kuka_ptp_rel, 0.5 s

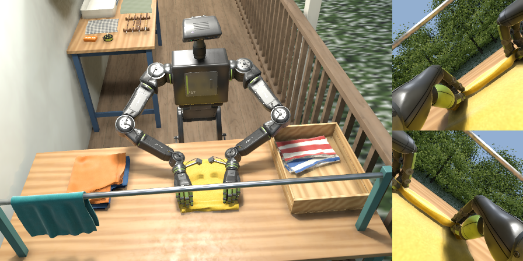R joints 65 33 -103 93 -29 -57 113, 613 -92 830, 68 11 -73, 72 13 69, 3, tips 14 36 125, 22 53 127, 4 55 128, -13 47 122, -27 49 109. L joints 68 31 -108 93 -27 -59 116, 610 74 830, 67 -13 -73, -72 13 -69, 1, tips 18 -38 125, 24 -54 127, 4 -53 127, -13 -47 122, -28 -49 110. Torso joints 391. Base. Camera 1586 -81 2119, -75 2 -66, 6 100 -3

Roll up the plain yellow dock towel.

R: PTP_REL {A1 1.47, A2 -0.79, A3 -0.55, A4 -2.15, A5 2.68, A6 2.46, A7 -0.04}
R: GRIP(0.0)
L: PTP_REL {A1 0.45, A2 -0.63, A3 0.62, A4 -2.21, A5 1.81, A6 2.58, A7 -0.31}
L: GRIP(0.0)
SET_torso({t1 1.6})
